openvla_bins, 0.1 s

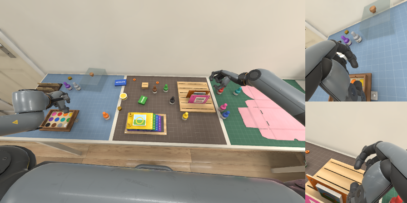R 349 -103 673, -55 45 71, -7 -87 49, 16, tips 17 24 107, 26 68 109, 6 44 75, -13 41 66. L -440 25 597, 1 57 82, 47 73 -50, 15, tips 18 -24 107, 26 -68 109, 6 -44 75, -13 -40 66. Base. Head 4 56. Camera 640, 0 -56 -83

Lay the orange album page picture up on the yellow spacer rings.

128 128 128 128 128 128 41 128 128 128 128 128 128 128 128 128 128 128 128 128 128 128 128 128 128 41 128 128 128 128 128 128 128 128 128 128 128 128 128 128 124 128 128
